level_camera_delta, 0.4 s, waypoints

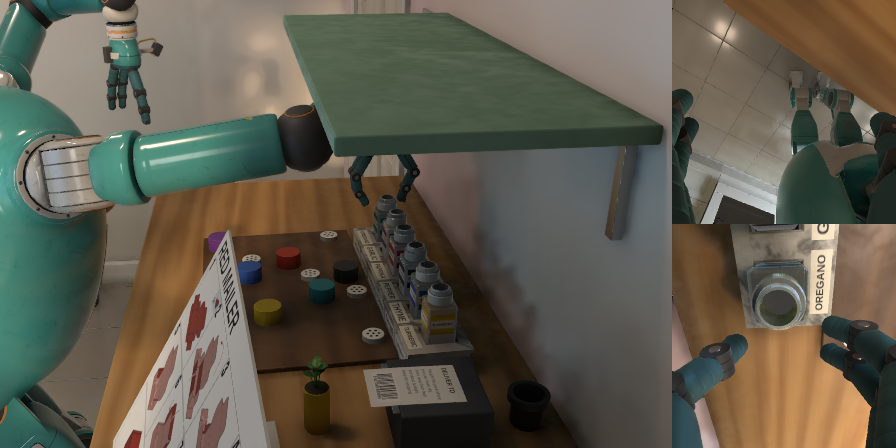R 88 504 1306, -1 100 0, -99 -1 -16, 55, tips 0 -36 145, 12 36 147, -12 36 147. L -427 398 1524, 0 100 0, 60 0 -80, 126, tips 0 75 145, 12 -74 147, -12 -74 147. Base. Camera 617, 0 40 92, 100 0 0

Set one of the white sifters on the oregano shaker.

R454527515500500500501t500500500i500500500m500500500 L500500500 B500500500
